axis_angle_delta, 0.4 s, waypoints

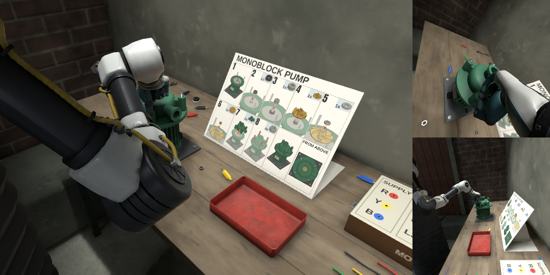R 427 -359 192, 8 0 -100, 100 1 8, 10, tips 17 29 107, 19 62 108, 7 45 63, -10 42 57, -22 41 52. Base. Camera -301 -446 592, 82 -7 -57, -10 -100 -1

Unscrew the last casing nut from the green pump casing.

position: -0.1 0.0 0.1; rotation: 0.07 -0.01 -1.00 51.1; gripper: 0.2; thumb: 0.0 0.5 -0.1; index: -0.1 -0.4 0.0; middle: 0.0 -0.2 1.1; ring: 0.0 -0.2 0.9; little: 0.1 -0.2 0.8
base: 0.0 0.0 0.0
